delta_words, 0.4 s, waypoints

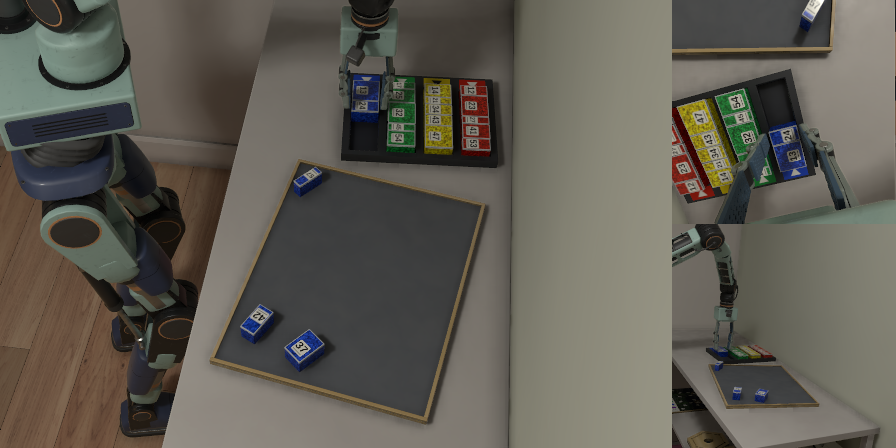R 74 1225 1251, 0 100 0, -100 0 4, 54. Base. Camera 1288, 1 79 62, 100 -2 0

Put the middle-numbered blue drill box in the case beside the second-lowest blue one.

R left 16 up 31 near 77 ccw 6 open 8 B500500500
